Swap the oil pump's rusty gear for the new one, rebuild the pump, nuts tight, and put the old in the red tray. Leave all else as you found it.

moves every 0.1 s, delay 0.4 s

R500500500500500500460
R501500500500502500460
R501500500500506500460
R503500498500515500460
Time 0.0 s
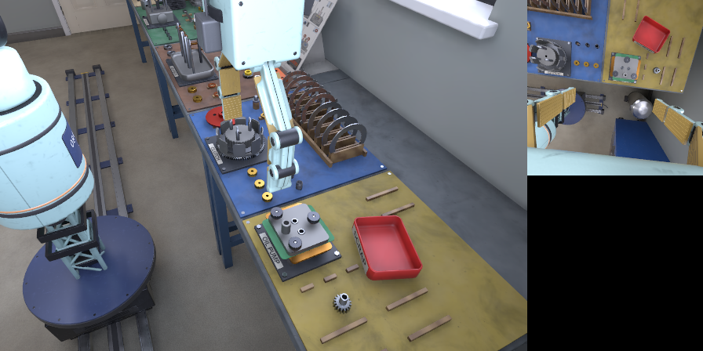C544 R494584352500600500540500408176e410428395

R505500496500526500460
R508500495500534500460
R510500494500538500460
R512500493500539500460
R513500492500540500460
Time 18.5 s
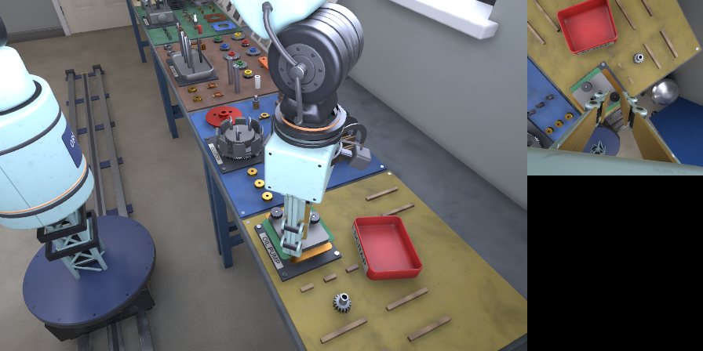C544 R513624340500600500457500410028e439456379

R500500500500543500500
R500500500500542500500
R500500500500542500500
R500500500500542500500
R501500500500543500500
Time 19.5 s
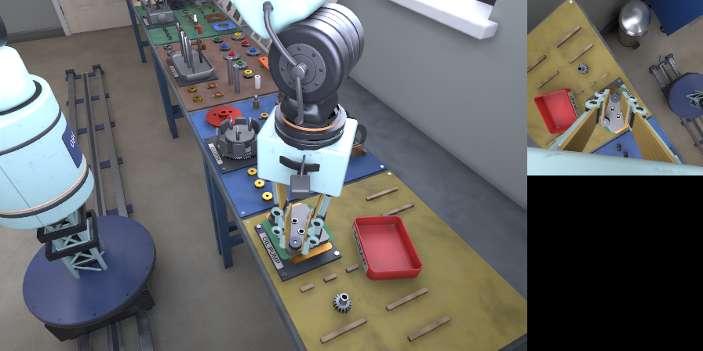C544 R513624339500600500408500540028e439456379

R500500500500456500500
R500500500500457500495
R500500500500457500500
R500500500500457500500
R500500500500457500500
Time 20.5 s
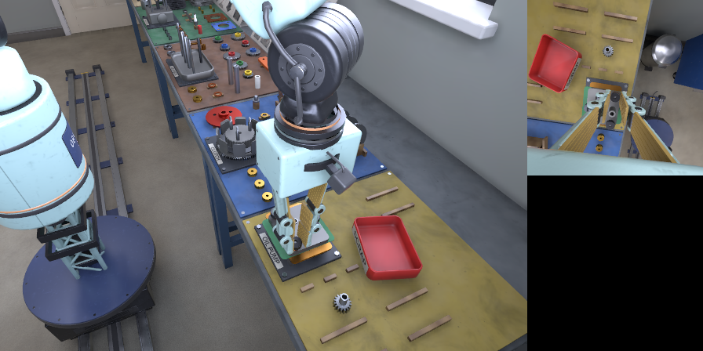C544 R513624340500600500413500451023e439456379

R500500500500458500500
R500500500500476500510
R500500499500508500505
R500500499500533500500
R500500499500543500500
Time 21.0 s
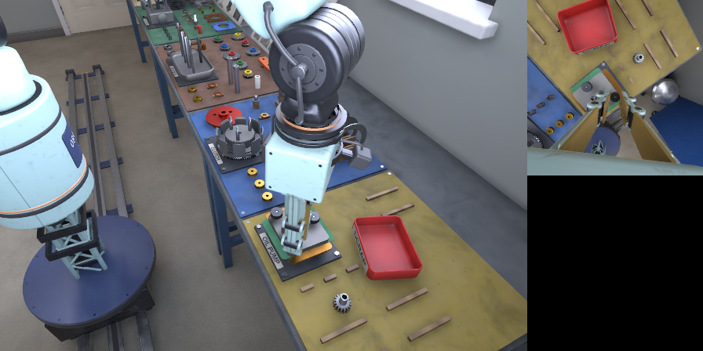C544 R513624340500600500471500404023e439456379

R500500500500543500500
R500500500500543500500
R500500500500543500500
R500500500500543500500
R500500500500542500500
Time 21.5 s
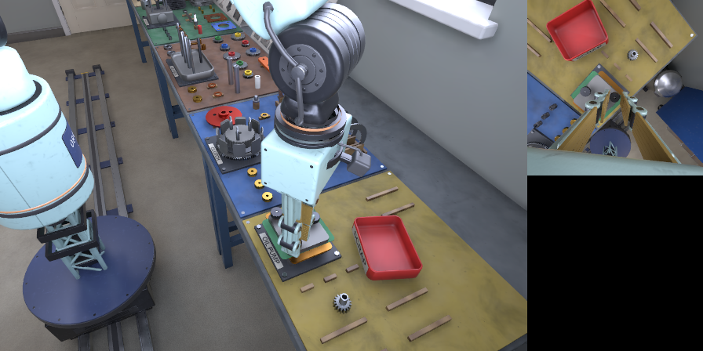C544 R513624339500600500443500418029e439456378

R500500500500542500500
R500500500500542500500
R500500500500542500500
R500500500500542500500
R500500500500543500500
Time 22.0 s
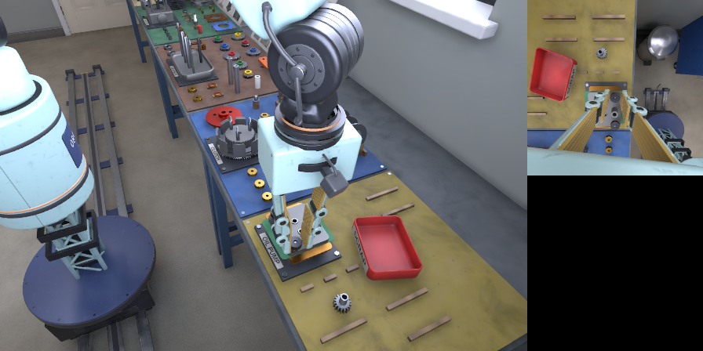C544 R513624339500600500402500480029e439456378

R500500500500540500500
R500500500500525500500
R500500500500510500500
hold
hold
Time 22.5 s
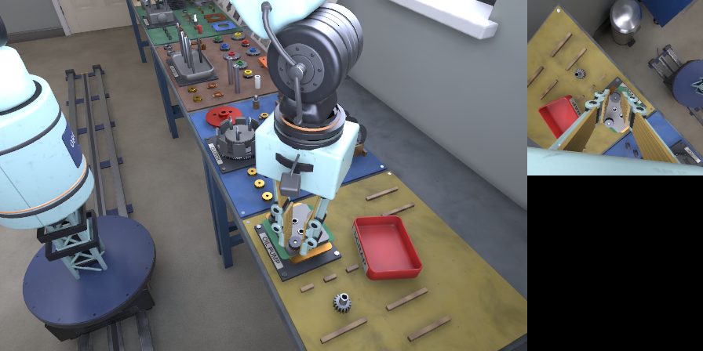C544 R513624339500600500415500553029e439456379

R500500501500482500492
R500500501500465500500
R500500501500457500500
R500500500500457500500
R500500500500458500494
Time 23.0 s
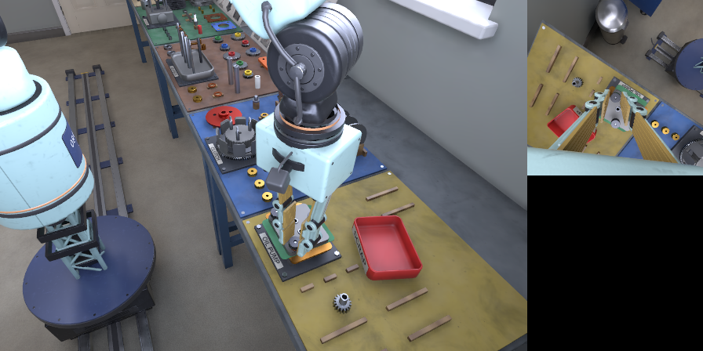C544 R513624339500600500424500565029e439456379

R500500500500458500500
R500500500500458500500
R500500500500457500500
R500500500500457500500
R500500500500457500500
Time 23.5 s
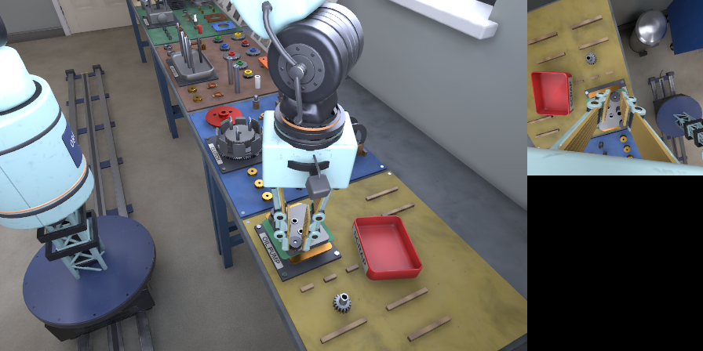C544 R513624340500600500400500495024e439456379

R500500500500458500500
R500500500500458500500
R500499500500458500500
R500499500500457499500
R500499500500476499510
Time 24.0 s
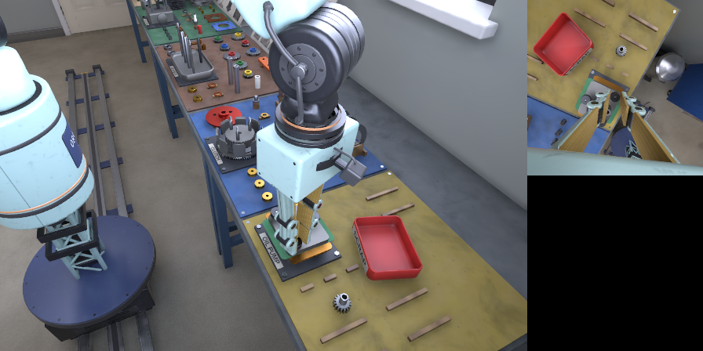C544 R513624340500600500432500427024e439456379

R500500499500508500504
R500500499500533501500
R501500499500542500500
R500500500500544500500
R500500500500543500500
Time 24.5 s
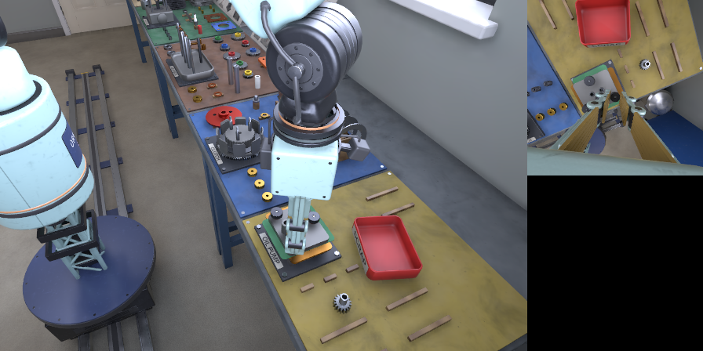C544 R513624340501600500483500401024e439456379

R500500500500543500500
R500500500500542500500
R500500500500542500500
R500500500500543500500
R500500500500543500500
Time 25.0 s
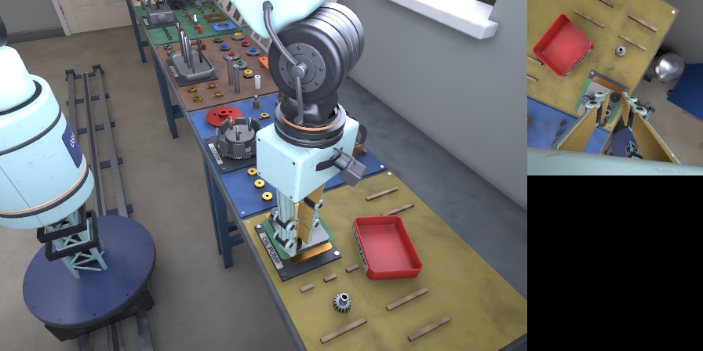C544 R513624339500600500421500439028e439456379

R500500500500542500500
R500500500500542500500
R500500500500542500500
R500500500500537500492
R500500500500509500500
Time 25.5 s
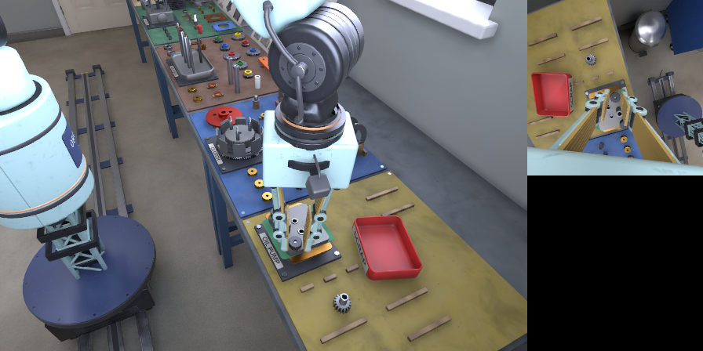C544 R513624339500600500401500510028e439456379

R500500501500477500500
R500500500500460500500
R500499501500457500500
R500499500500457500494
R500499500500457500500
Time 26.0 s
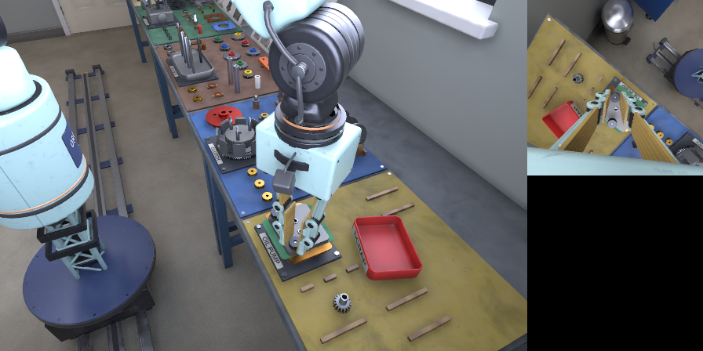C544 R513624340500600500415500553024e439456379

R500499500500457500500
R500499500500457500500
R500499500500458500500
R500499500500458500500
R500499500500457500500
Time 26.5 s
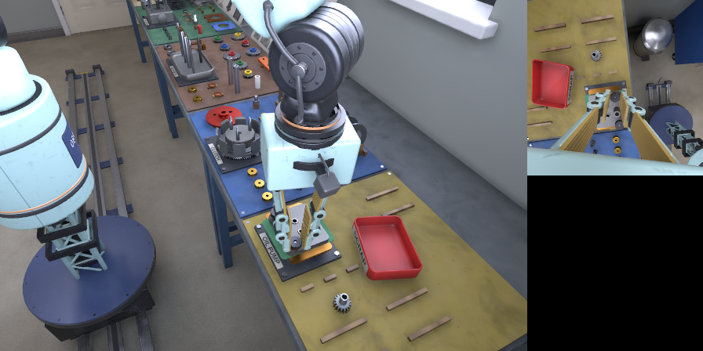C544 R513624340500600500402500480024e439456379

R500499500500457500500
R499499500500458500500
R499499500500458500500
R499499500500476500510
R500499500500508500505
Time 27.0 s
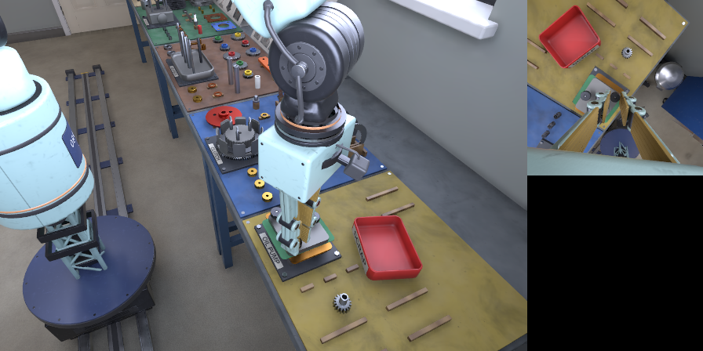C544 R513624340500600500444500417024e439456379

R500499499500533500500
R500500499500542500500
R500501499500543501500
R500500500500543500500
R500500500500543500500
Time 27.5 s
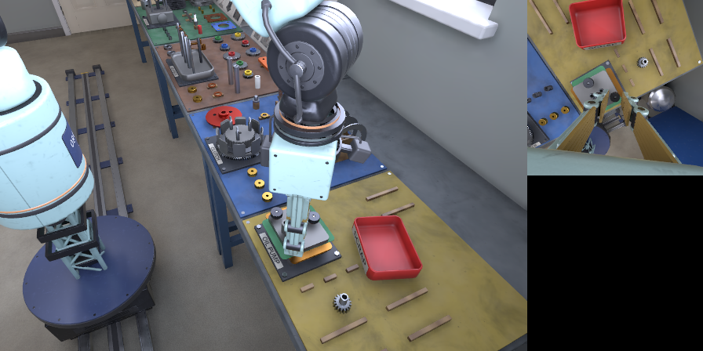C544 R513624340501600500471500404034e439456379

R500500500500543500500
R500501500500542500500
R500501500500542500500
R500499500500543500500
R501500500500543500500
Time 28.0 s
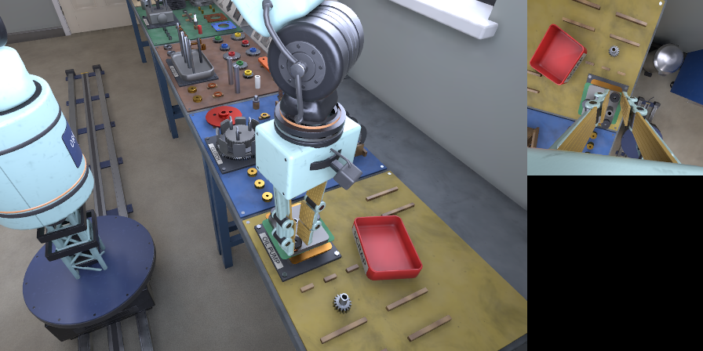C544 R513624339500600500413500451029e439456379

R500500500500542500500
R500500500500542500500
R500500500500537499491
R500500501500509499500
R499500501500477500500
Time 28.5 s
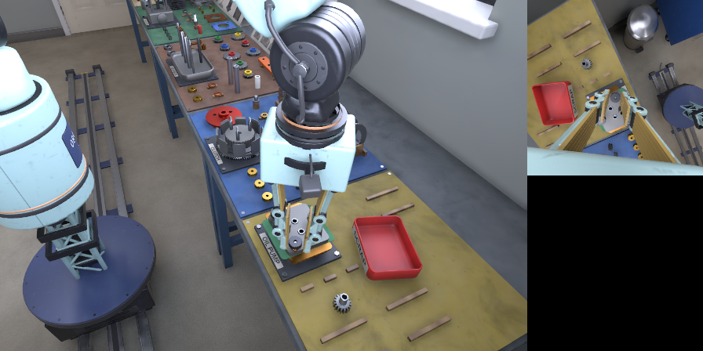C544 R513624339500600500403500526029e439456379

R500499500500459500500
R500499500500456500500
R500499500500457500495
R500499500500458500500
R500499500500458500500
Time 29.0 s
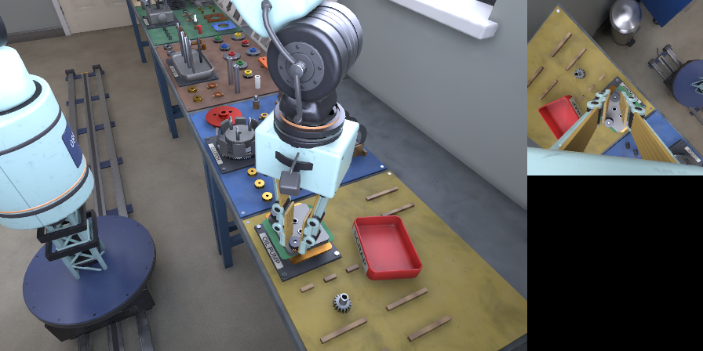C544 R513624340500600500408500540024e439456379

R500499500500457500500
R500499500500457500500
R500499500500457500500
R500499500500458500500
R500499500499458500500
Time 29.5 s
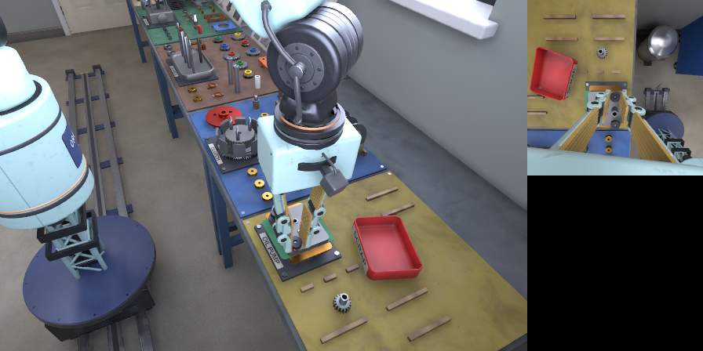C544 R513624340500600500406500465023e439456379

R500499500500458500500
R500499500500457500500
R500499500500475500510
R500499500499508500505
R500499499500534500500
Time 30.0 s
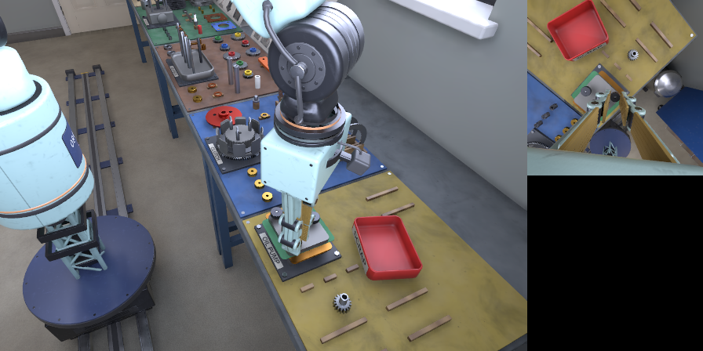C544 R513624340500600500457500410023e439456379

R500499499500543500500
R500500499500543500500
R500501500500543500500
R500501500500543500500
R500500500500543500500
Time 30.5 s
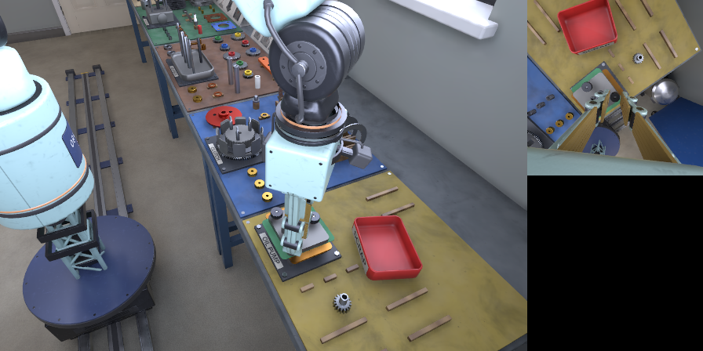C544 R513624340500600500457500410029e439456379

R500500500500542500500
R500500500500542500500
R500500500500542500500
R500500500500542500500
R500500500500542500500
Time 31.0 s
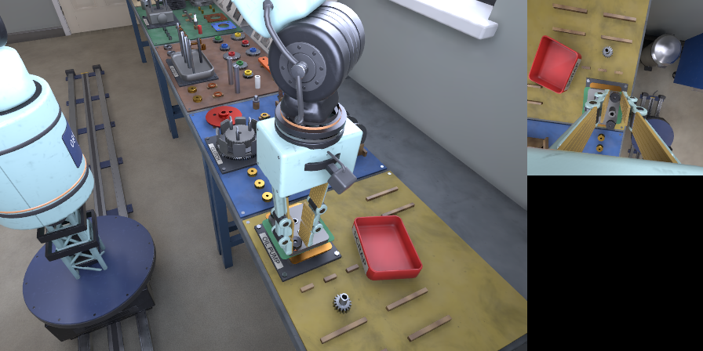C544 R513624339500600500406500466029e439456379

R500500500500543500500
R500500500500540500500
R500500500500525500500
R500500500500510500500
hold
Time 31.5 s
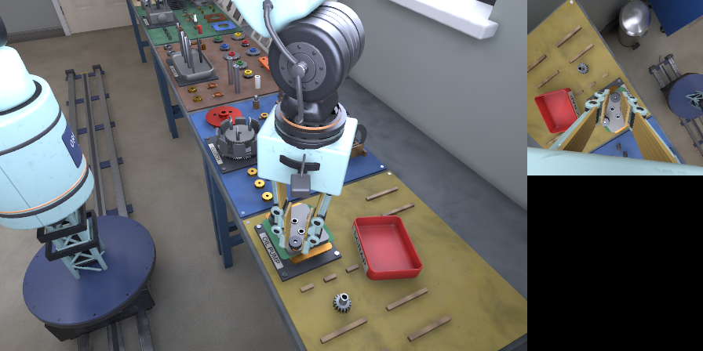C544 R513624339500600500408500539029e439456379

hold
R500500501500482500492
R500500501500465500500
R500500501500457500500
R500500500500457500500
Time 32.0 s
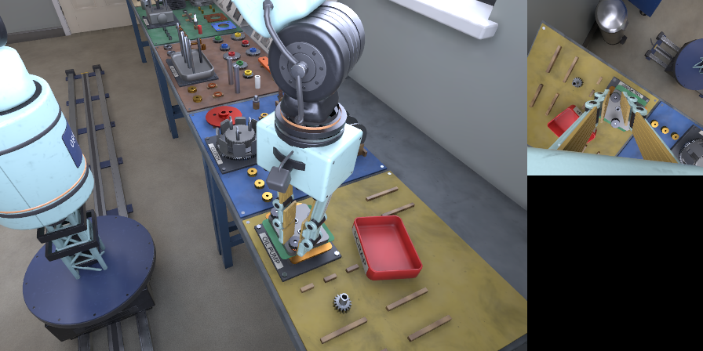C544 R513624339500600500425500566029e439456379

R500500500500457500494
R500500500500457500500
R500500500500458500500
R500500500500458500500
R500500500500458500500
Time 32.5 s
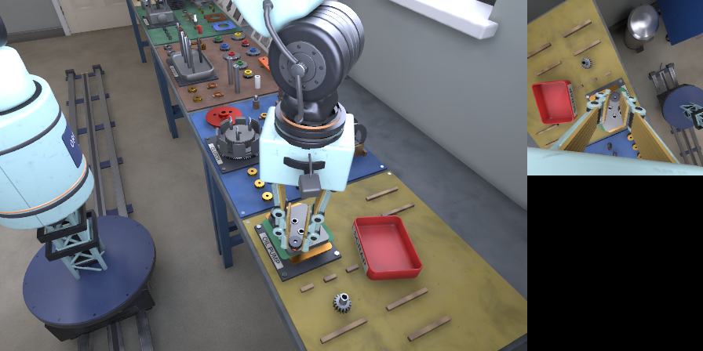C544 R513624340500600500400500510024e439456379

R500500500500457500500
R500500500500457500500
R500500500500458500500
R500500500500458500500
R500500500500458500500
